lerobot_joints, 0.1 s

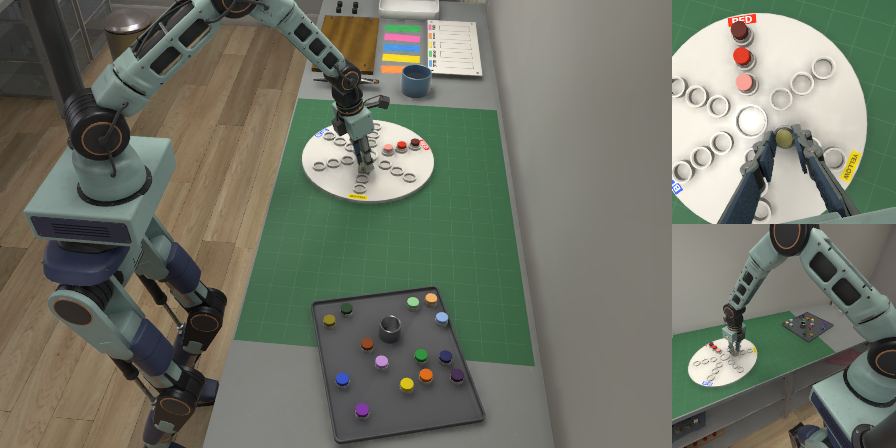R joints -32 48 3 93 -5 24 5, 530 342 866, 20 14 -97, 56 -83 0, 27. Torso joints 401. Base. Camera 585 -940 1867, -7 72 -69, 99 10 0
{"j1.pos": -32.1, "j2.pos": 48.3, "j3.pos": 3.1, "j4.pos": 93.4, "j5.pos": -5.2, "j6.pos": 24.0, "j7.pos": 4.6, "grip.pos": 20, "t1.pos": 401.4, "forward.pos": 0.0, "left.pos": 0.0, "turn_left.pos": 0.0}

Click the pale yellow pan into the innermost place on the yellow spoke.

{"j1.pos": -32.0, "j2.pos": 48.2, "j3.pos": 3.2, "j4.pos": 93.7, "j5.pos": -5.2, "j6.pos": 23.6, "j7.pos": 4.5, "grip.pos": 25, "t1.pos": 401.6, "forward.pos": 0.0, "left.pos": -0.1, "turn_left.pos": 0.0}
